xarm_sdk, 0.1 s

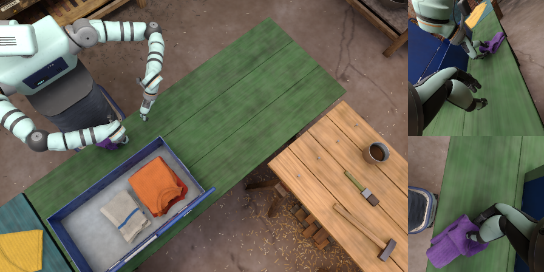R 493 53 22, -40 -53 -75, 46 59 -67, 7, tips 13 27 105, 17 47 105, 4 47 105. L 493 250 72, 1 0 -100, -51 86 0, 24, tips 13 -21 104, 18 -58 106, 3 -58 105. Base. Camera 1084 82 1470, -23 21 -95, 63 77 2
right.set_servo_cartesian([493.4, 53.0, 21.9, -138.3, 0.4, 142.6])
right.set_gripper_position(73)
right.move_thumb(13.0, 27.3, 105.1)
right.move_index(17.3, 46.9, 105.5)
right.move_middle(3.7, 46.8, 105.4)
left.set_servo_cartesian([492.7, 249.6, 72.3, -179.7, 0.2, -149.5])
left.set_gripper_position(255)
left.move_thumb(12.6, -21.1, 104.2)
left.move_index(18.2, -57.7, 105.8)
left.move_middle(3.5, -58.1, 105.0)
base.move(0.0, 0.0, 0.0)

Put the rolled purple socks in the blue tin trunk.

right.set_servo_cartesian([493.2, 52.0, 23.0, -139.6, 0.3, 142.6])
right.set_gripper_position(0)
right.move_thumb(14.0, 44.3, 99.1)
right.move_index(17.3, 36.9, 101.5)
right.move_middle(3.7, 40.8, 103.4)
left.set_servo_cartesian([492.8, 249.6, 72.2, -179.7, 0.2, -149.5])
left.set_gripper_position(253)
left.move_thumb(12.5, -20.9, 104.2)
left.move_index(18.1, -57.6, 105.7)
left.move_middle(3.5, -58.2, 105.3)
base.move(0.0, 0.1, 0.0)
